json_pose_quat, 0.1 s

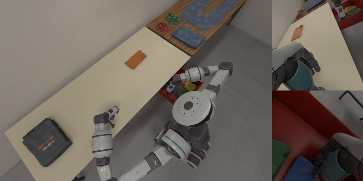R 418 -403 665, 12 -42 -90, 6 91 -42, 6, tips 22 44 153, 30 71 155, 6 70 154. L 601 307 935, 0 0 -100, -30 96 0, 44, tips 21 -26 153, 30 -90 154, 6 -90 154. Base. Camera 249 443 2178, 27 -33 -90, -74 -68 2
{"right": {"position": [0.418, -0.403, 0.665], "rotation": [0.067, 0.016, 0.974, -0.215], "gripper": 0.006, "thumb": [0.022, 0.044, 0.153], "index": [0.030, 0.071, 0.155], "middle": [0.006, 0.070, 0.154]}, "left": {"position": [0.601, 0.307, 0.935], "rotation": [0.002, 0.150, -0.989, -0.002], "gripper": 0.044, "thumb": [0.021, -0.026, 0.153], "index": [0.030, -0.090, 0.154], "middle": [0.006, -0.090, 0.154]}, "base": [0.000, 0.000, 0.000]}

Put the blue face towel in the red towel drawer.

{"right": {"position": [0.418, -0.391, 0.655], "rotation": [0.068, 0.015, 0.982, -0.178], "gripper": 0.000, "thumb": [0.023, 0.056, 0.149], "index": [0.030, 0.064, 0.152], "middle": [0.006, 0.067, 0.153]}, "left": {"thumb": [0.022, -0.025, 0.153]}}
